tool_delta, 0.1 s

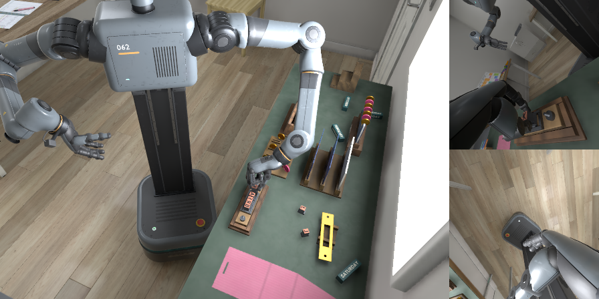R -375 794 730, 89 39 25, -43 89 13, 96, tips 17 -13 122, 29 106 123, 6 107 125, -18 107 121. L 121 934 677, -13 92 -36, 99 13 -2, 4, tips 15 -31 123, 24 -58 125, 6 -44 64, -13 -42 56. Base. Camera 1009, 1 74 67, 100 -2 0

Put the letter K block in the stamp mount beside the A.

R500500500t500500500 L501501502500500500496t504484495i499516494m500500500r500500500 B500500500
